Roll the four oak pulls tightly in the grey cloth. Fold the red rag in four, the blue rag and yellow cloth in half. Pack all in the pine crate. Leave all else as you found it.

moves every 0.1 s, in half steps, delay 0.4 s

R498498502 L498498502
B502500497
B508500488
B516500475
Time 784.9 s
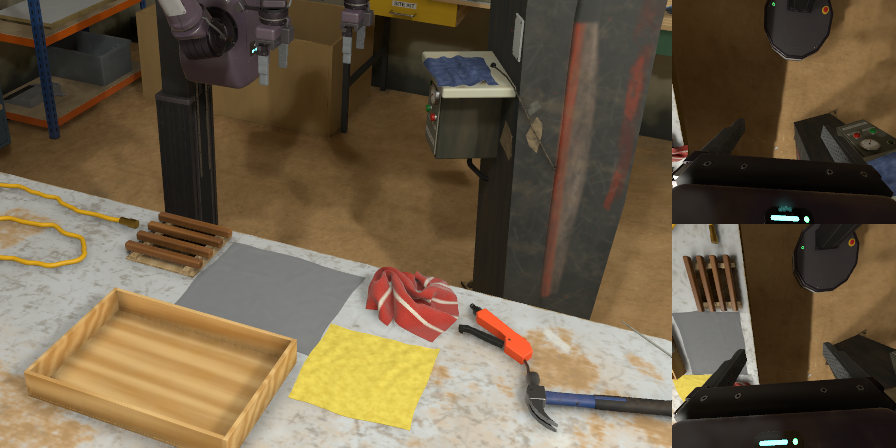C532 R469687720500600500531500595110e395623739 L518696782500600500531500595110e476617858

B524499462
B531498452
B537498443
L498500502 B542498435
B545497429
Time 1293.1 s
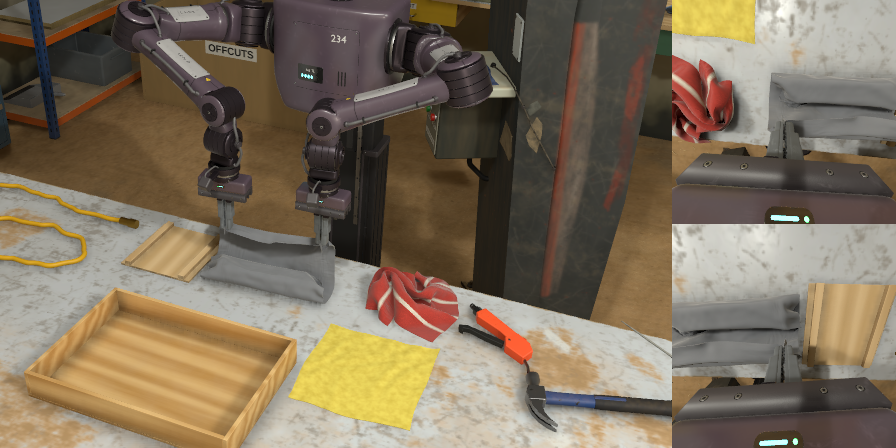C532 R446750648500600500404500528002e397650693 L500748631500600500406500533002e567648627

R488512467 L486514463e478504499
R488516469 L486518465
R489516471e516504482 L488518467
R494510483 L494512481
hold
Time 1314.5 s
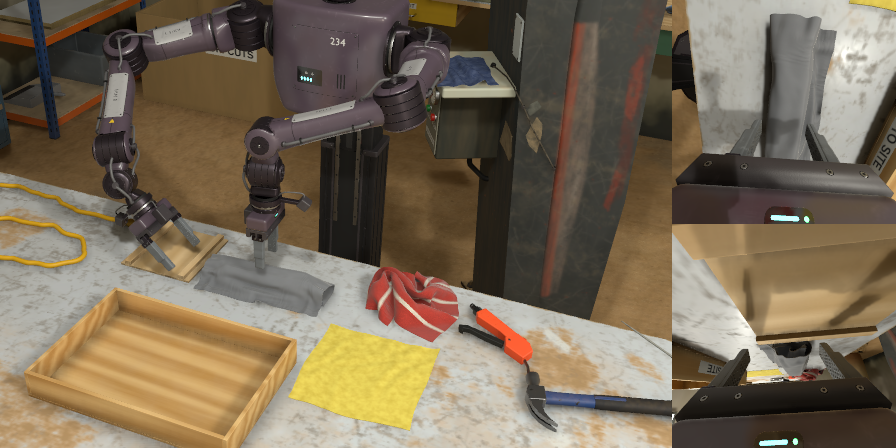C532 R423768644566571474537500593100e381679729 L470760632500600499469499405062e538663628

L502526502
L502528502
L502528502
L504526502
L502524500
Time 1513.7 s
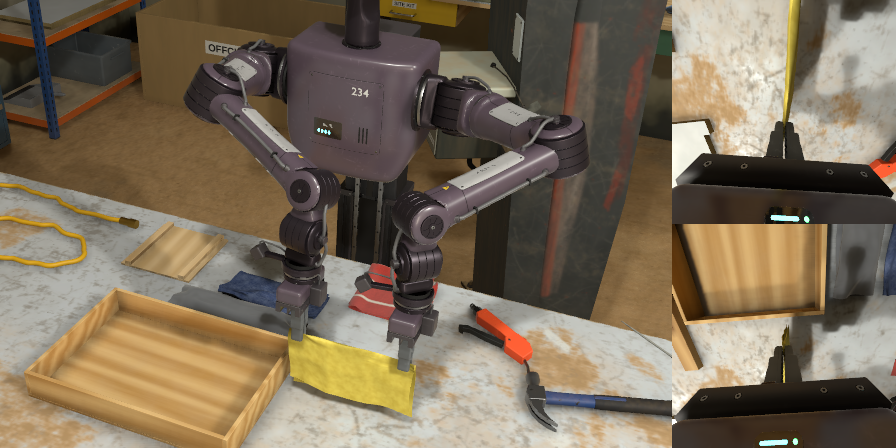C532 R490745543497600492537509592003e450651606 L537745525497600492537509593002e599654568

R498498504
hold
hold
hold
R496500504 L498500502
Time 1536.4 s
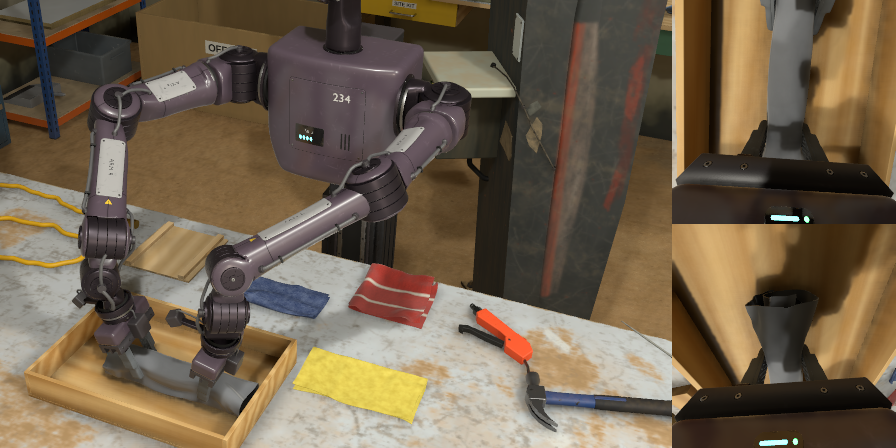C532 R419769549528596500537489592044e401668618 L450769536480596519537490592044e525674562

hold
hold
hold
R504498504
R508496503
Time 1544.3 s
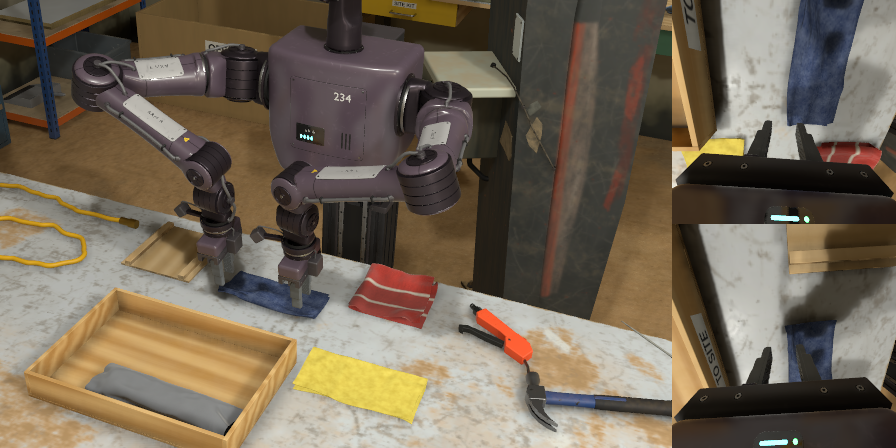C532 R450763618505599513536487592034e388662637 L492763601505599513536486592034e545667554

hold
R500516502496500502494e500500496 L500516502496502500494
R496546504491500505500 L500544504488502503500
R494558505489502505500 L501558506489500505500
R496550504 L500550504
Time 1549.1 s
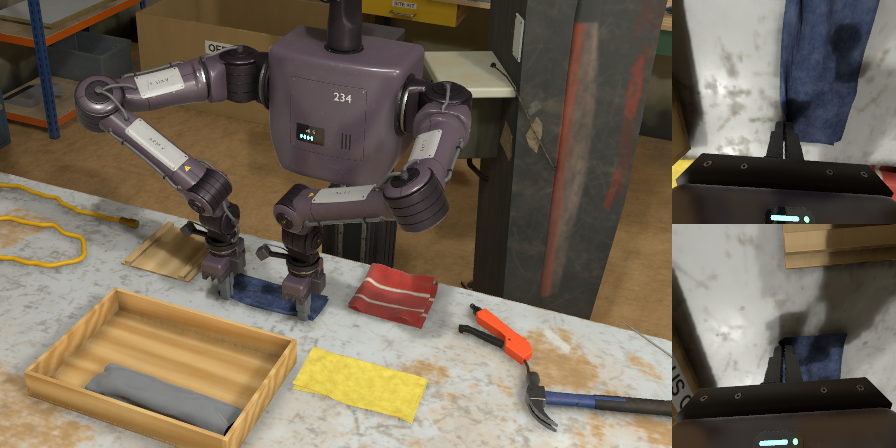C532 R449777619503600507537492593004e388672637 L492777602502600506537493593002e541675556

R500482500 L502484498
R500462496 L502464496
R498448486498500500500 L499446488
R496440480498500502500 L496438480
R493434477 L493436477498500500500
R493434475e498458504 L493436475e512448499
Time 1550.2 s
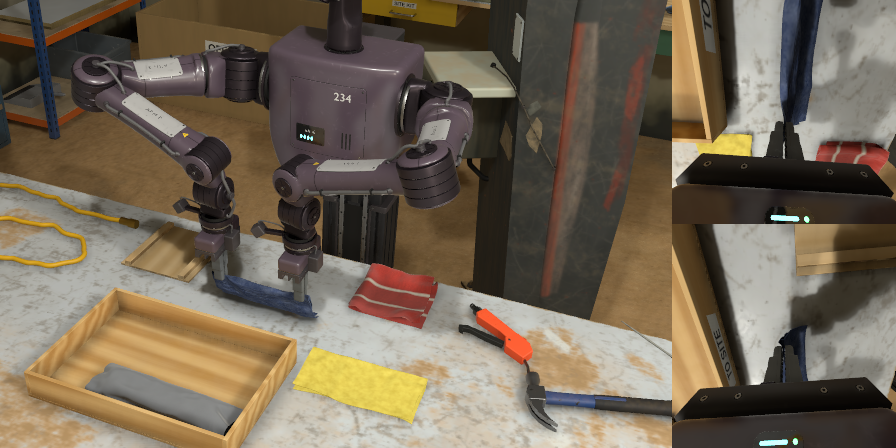C532 R447758612502600506537494593003e386662640 L490758596502600505537494593002e545662554

R481460442496500502500e515448490 L481460442496500502500e507450511
R481460444496500500500e515460492 L481460444494500503500e507464509
R481462444494500503500e513474490 L481462444494500503500e507476507
R481478438492500503500e512490483 L479478438494500503500
R476496430492500503500e515496474 L478496430492500503500
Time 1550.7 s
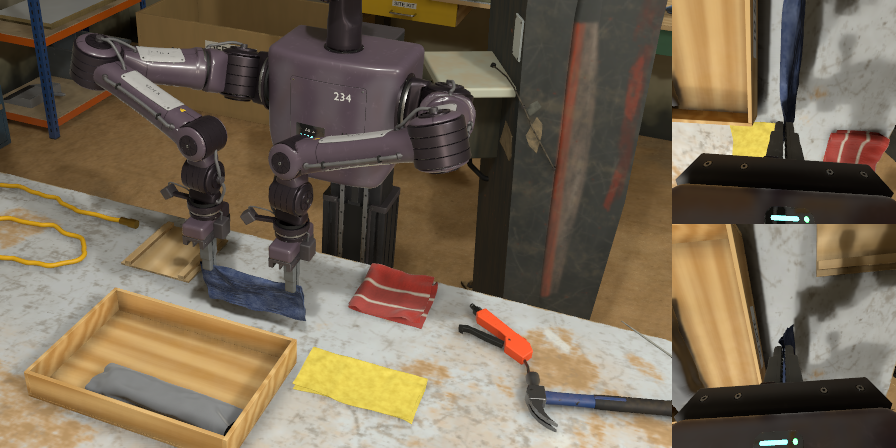C532 R442743598501600503537497593003e389648640 L485743581501600503537497593002e548644557

R473506427492500503500 L475506426492500503500
R473506427492500503500 L473506427492500503500
R474504429492500503500 L474504429492500503500
R476506430492500503500 L476506430490500503500
R479514438491500505500 L479514438490500503500
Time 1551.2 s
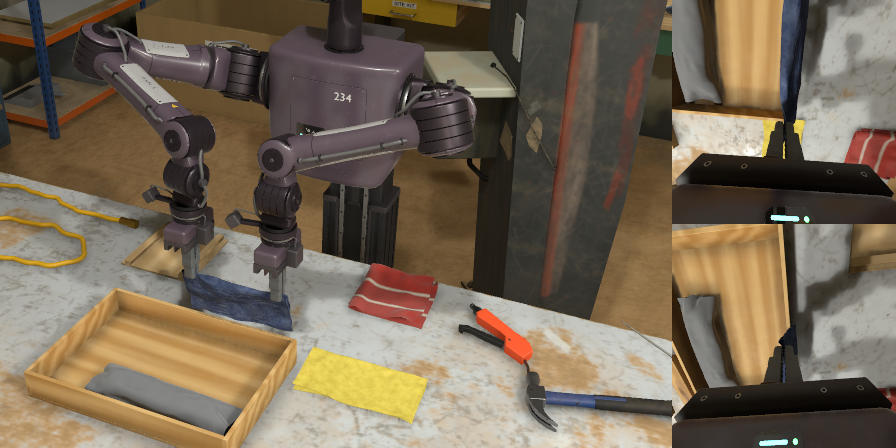C532 R436739580499600497537503593003e392644635 L479739563499600497537503593002e548641558

R482522448491500505500 L482524448492500503500e479528496
R482526452492500503500 L482528452493500505500
R480528452492500503500 L482528452493500505500
R480528452492500503500 L482526452492500503500
R483524458492500503500 L483524456492500503500
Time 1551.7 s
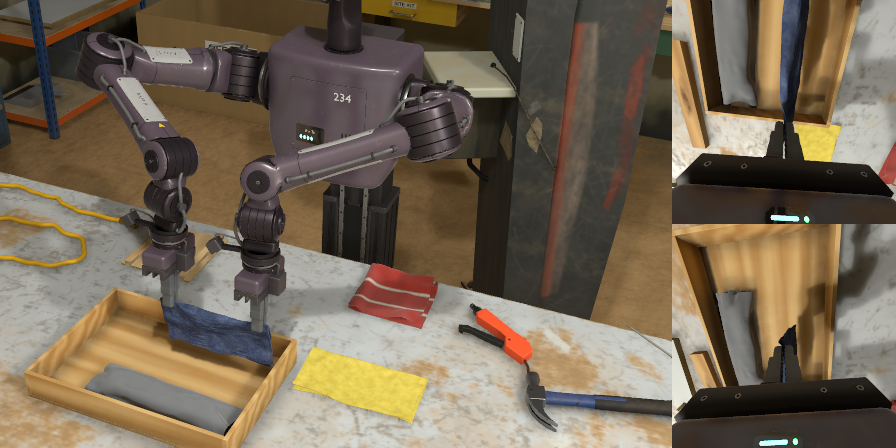C532 R429742563496599491537510592003e395646629 L472742546497599490537510592002e544643558

R491514473494500503500 L491514473
hold
hold
hold
L502498502
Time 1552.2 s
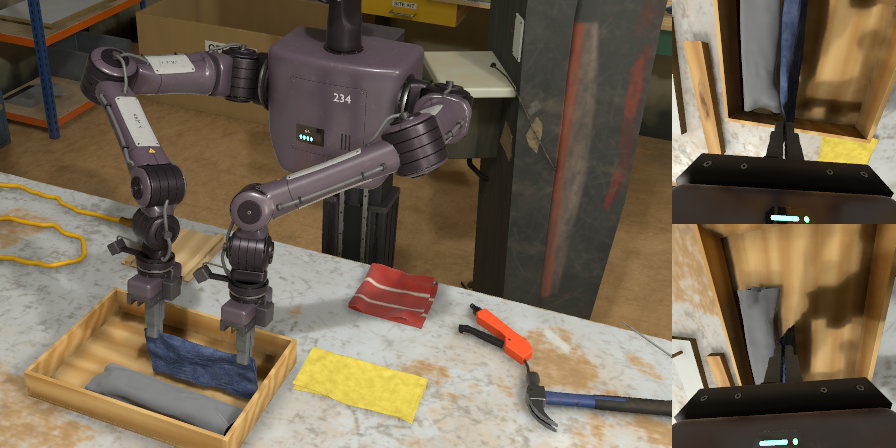C532 R424750550494599485537516592003e398651623 L467750533494599484537517591002e539650558

hold
hold
hold
hold
hold
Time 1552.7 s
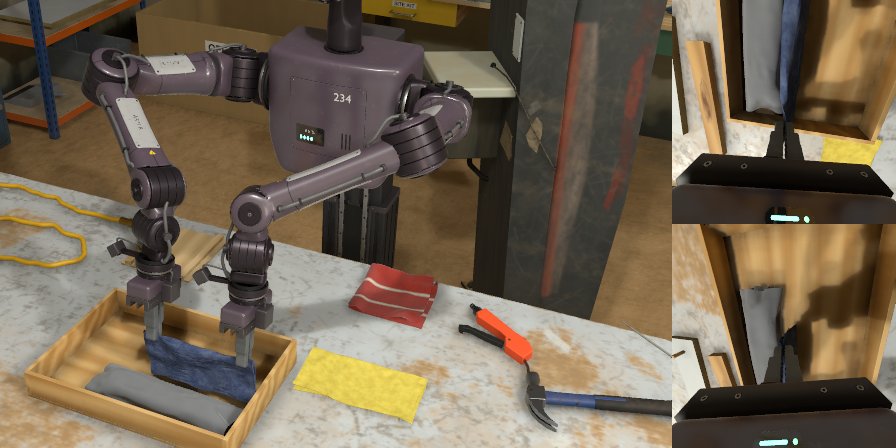C532 R424750550494598484536517591003e399651622 L467750533494599484537517591002e538650558

hold
hold
hold
hold
hold
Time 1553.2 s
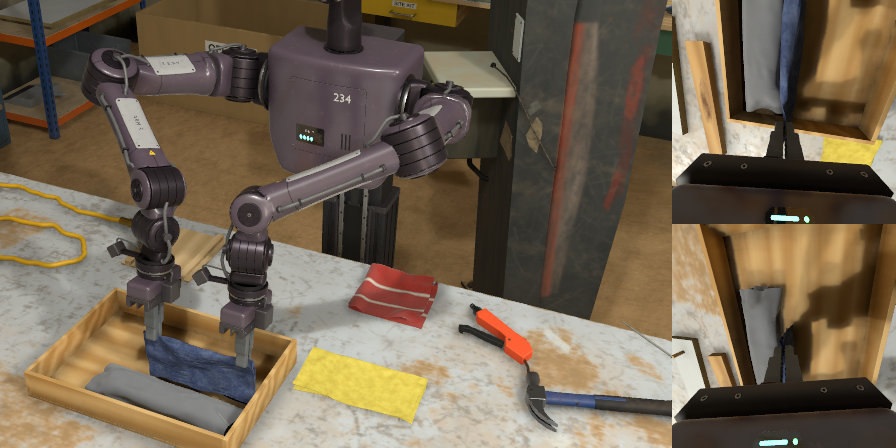C532 R424750550494599484536517592003e399651622 L467750533494599484537517591002e538650558

hold
hold
hold
hold
hold
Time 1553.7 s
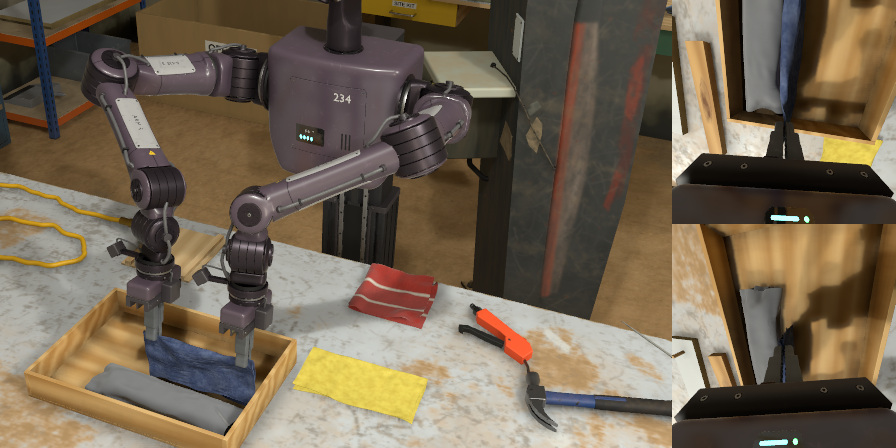C532 R424750550494599484536517592003e399651622 L467750533494599484537517591002e538650558

hold
hold
hold
R513498529506500497500 L513498529506500497500
R525498558511500495500 L525498558511500495500
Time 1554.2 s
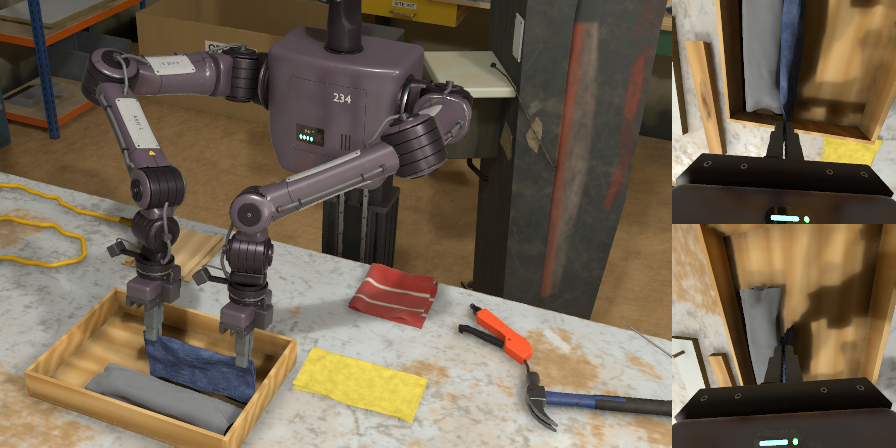C532 R424750550494599484536517592003e399651622 L467750533494599484537517591002e538650558

R528496569513500494500 L528498569513500494500
R528498567515500494500 L528498567515500494500
R525502558516500496500 L525502558513500494500
R522508548514500496500 L524508548511500495500
R519508544511500495500e498500502 L521510544512500497500
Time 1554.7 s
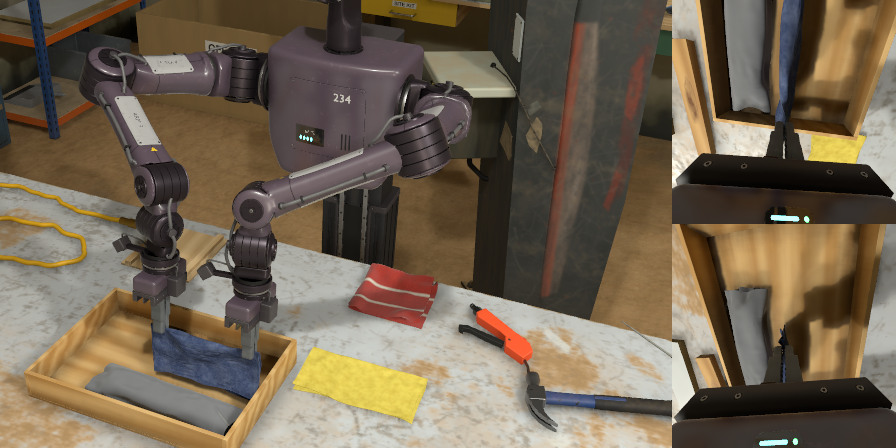C532 R427750557496599489537511592003e397651624 L470750541496599490537511592002e540650557

R517512540509500495500 L517512540512500497500
R508530517512500497500 L508530517511500495500
R497548490514500496500 L497548490511500495500
R491546473511500495500 L491546473514500496500
R488532467509500495500 L488532467512500497500
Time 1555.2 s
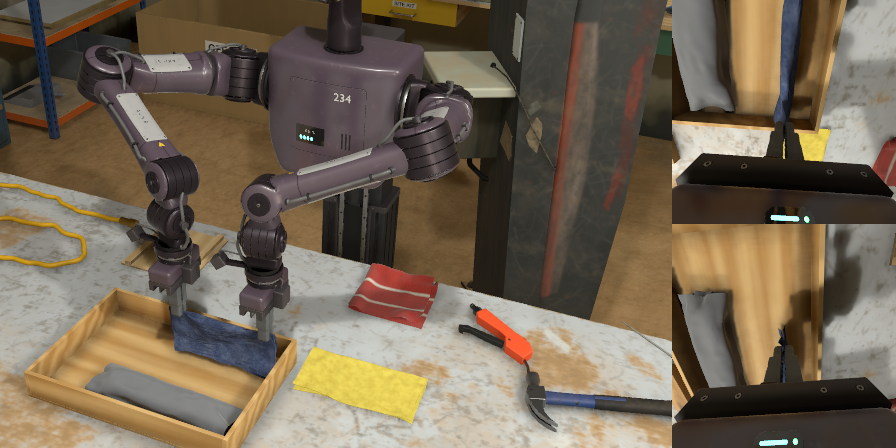C532 R433751571501600502537498593003e395652627 L476751555500600501537499593002e543651556

R491524471510500497500 L488524469510500497500
R491524471510500497500 L491524471509500495500
R486532463513500494500 L488532463513500494500
R481538456515500494500 L485540455513500494500e416546540
R483538456512500497500 L485540455510500497500
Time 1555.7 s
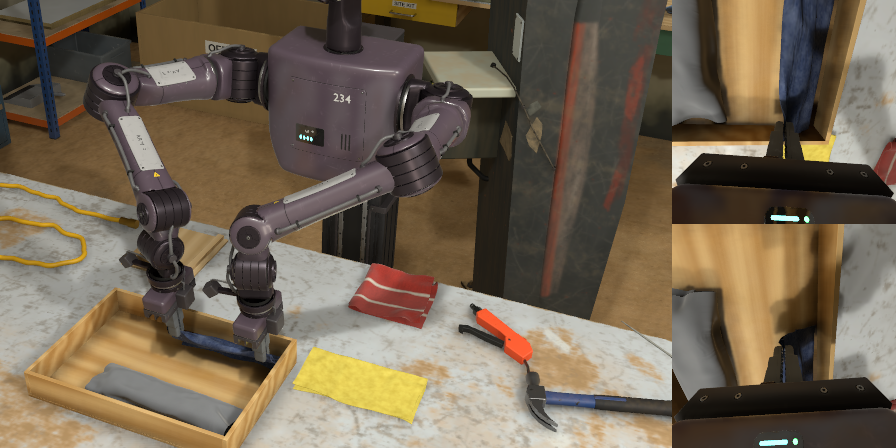C532 R431762567505599513537486592003e400657620 L474762550505599513537486592002e537658557

R488532465 L486530463504500500500
R496516482500500500500 L494514483
hold
hold
hold
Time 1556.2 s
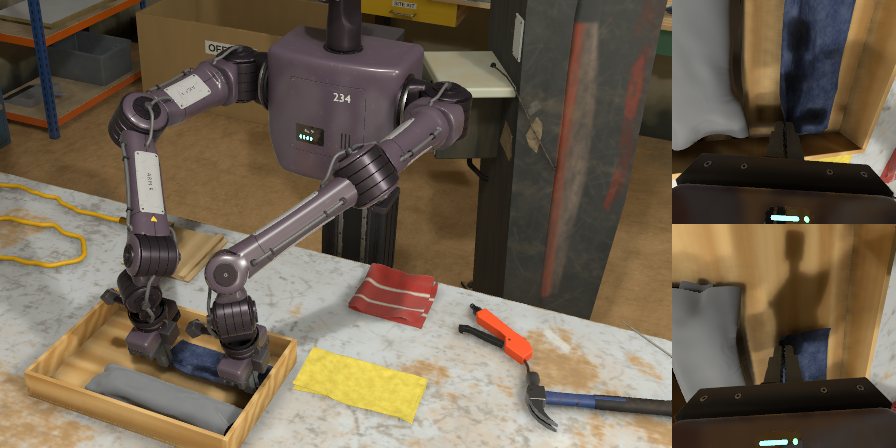C532 R426773555509596525536474590003e417668605 L469773538510596525536474589002e517671566

hold
hold
R500500502 L504500504
L504500504
R500500504
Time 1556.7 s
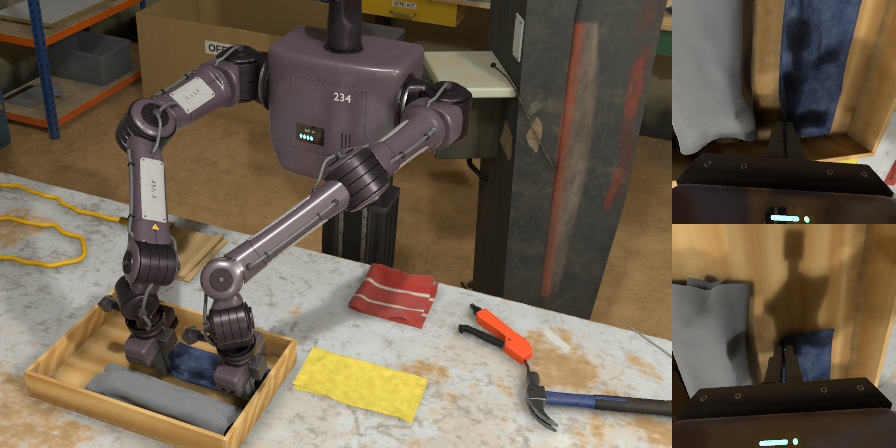C532 R426773554509597524536474590003e418669604 L469773538509597524536474590002e516672567

hold
hold
hold
R502498504500500500517 L506498503500500500517
hold
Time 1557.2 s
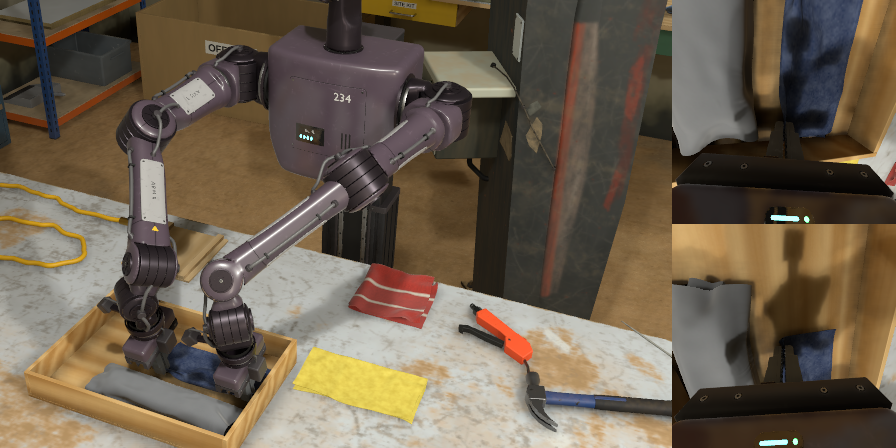C532 R426774554509597524536474590003e418669604 L468773537509597524536474590002e515672568

hold
L504498504
hold
hold
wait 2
R502494502 L504496504
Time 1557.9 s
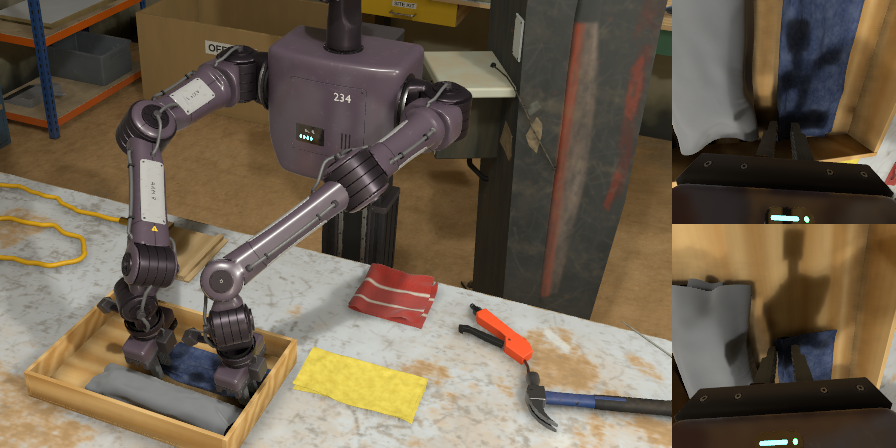C532 R426774554510597524536474590020e418669604 L469773537509597524536474590019e515672568

R502484502498500502500 L504488504498500500500
R500476502496500502500 L502476502496500500500
R498472502496500500500 L502472500496500502500
R500472500496500500500 L502472500496500502500
R500474500496500502500 L502472502496500502500
R502470504494500503510 L506472503494500503510
R516462516491500505500 L522466518490500503500e553472468
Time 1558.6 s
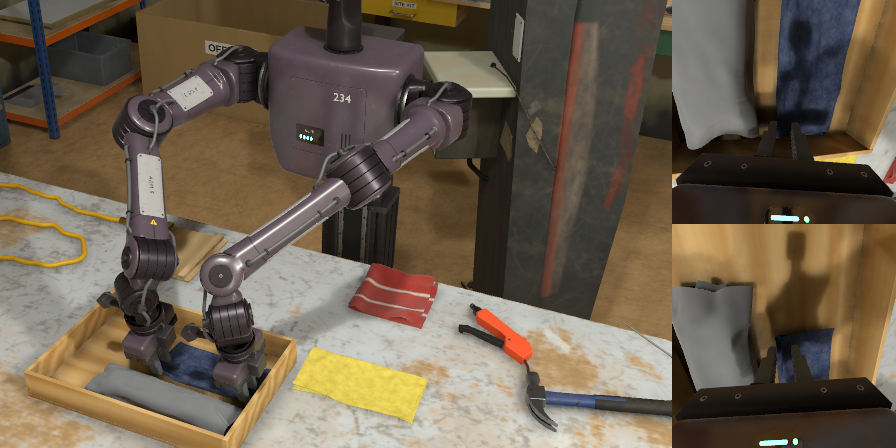C532 R425769554509597522536476590020e416666606 L468769537509597522536477590019e517669566

R528456529485500508500e456462537 L535456528487498506500
R536450536483500506500e455462543 L540448534483500506500
R538450536483500506500e466466538 L540448536483500506500
R534452536485500506500 L538452536485500508500
R530456531485500506500 L536458530487500506500
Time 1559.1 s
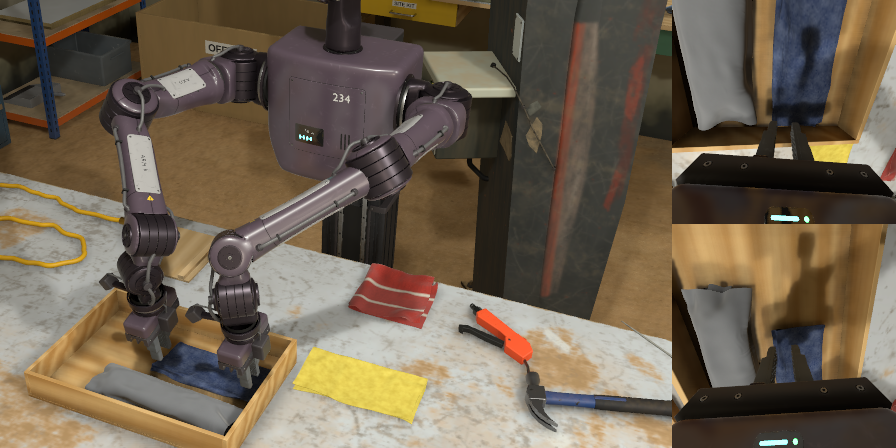C532 R428761556505599514537485592023e407658612 L471761539505599514537485592026e531660559

R518476518 L522476518492500503500
L507492507
R500500500 L500500500
hold
hold
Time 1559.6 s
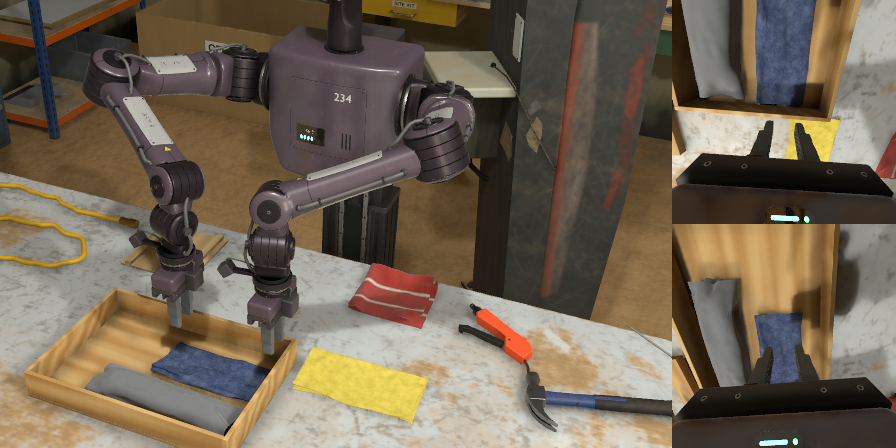C532 R436749565500600500537500593030e399651622 L480749547500600500537500593029e548650555

hold
R502496504 L502496504
hold
hold
R506498501 L506500501
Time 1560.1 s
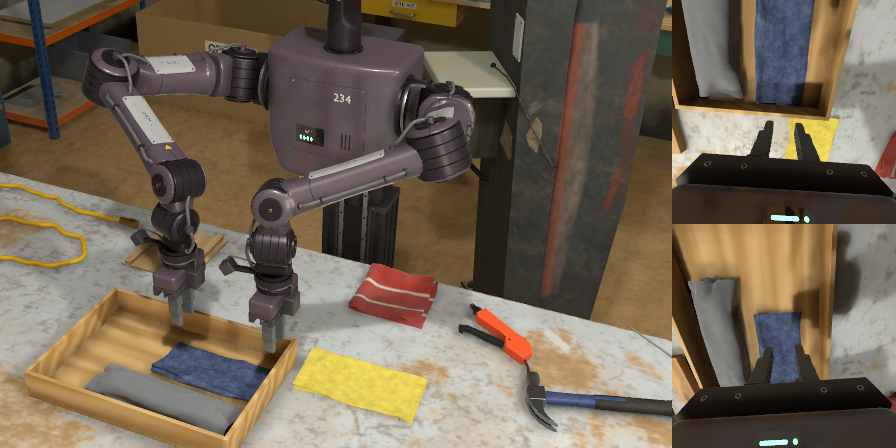C532 R436749564500600500537500593030e399651622 L480749547500600500537500593029e548650555

R537500506498500500500 L537502506498500500500
R568502510 L570502510
R584502512498500502500 L586502510498502502500
R586502512496500502500 L590502510496502502500
R584504510e538502463 L586504510
